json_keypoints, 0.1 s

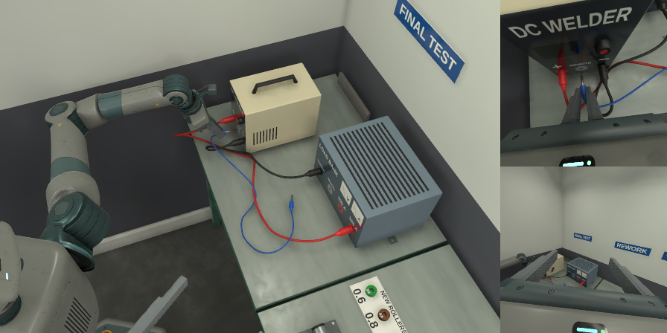R 466 7 582, 40 91 -7, 91 -41 -6, 128. L 267 762 61, 38 21 -90, 49 -87 0, 13. Base. Camera 559 -203 1250, -11 57 -81, 98 18 -1
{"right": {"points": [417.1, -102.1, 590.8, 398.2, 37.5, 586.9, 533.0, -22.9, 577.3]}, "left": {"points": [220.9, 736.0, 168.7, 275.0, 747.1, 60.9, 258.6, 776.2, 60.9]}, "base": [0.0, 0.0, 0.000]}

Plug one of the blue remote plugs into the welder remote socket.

{"right": {"points": [417.3, -102.0, 590.6, 398.4, 37.6, 586.8, 533.1, -22.8, 577.3]}, "left": {"points": [226.4, 737.9, 168.4, 277.4, 753.8, 60.5, 267.8, 771.4, 60.5]}}
